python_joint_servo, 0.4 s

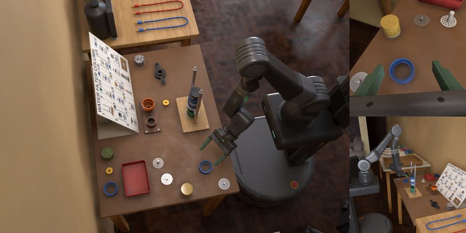R joints 5 54 119 143 41 6, 485 103 89, 64 34 -69, 47 -88 0, 82. Torso joints 458. Base. Camera 768 539 1499, -11 -42 -90, -98 19 3
arm.servo_j([0.088, 0.941, 2.070, 2.490, 0.710, 0.103])
arm.gripper.move(0.082)
torso.move(0.458)
base.move(0.000, 0.000, 0.000)

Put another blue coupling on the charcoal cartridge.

arm.servo_j([0.041, 1.002, 2.046, 2.528, 0.744, 0.072])
